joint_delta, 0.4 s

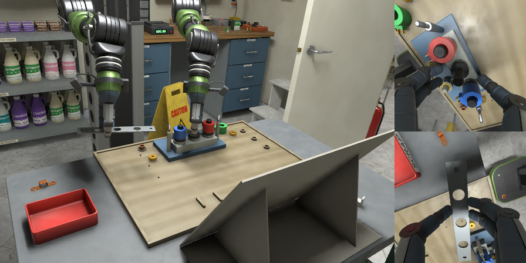R joints 1 15 84 -13 -64 -165, 613 -265 139, -7 -6 -100, -96 27 6, 22, tips 0 -20 145, 12 19 146, -12 19 146. L joints -21 23 66 10 -53 164, 616 -3 99, -5 3 -100, 83 -56 -6, 56, tips 0 37 145, 12 -36 147, -12 -36 146. Torso joints 842. Base. Camera 1354 -480 523, -74 49 -45, 52 85 7

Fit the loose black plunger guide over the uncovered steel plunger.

R500500501501499500485t500521492i500484495m500480492 L502495540505462491503t500501500i500499500m500498500 B500500500
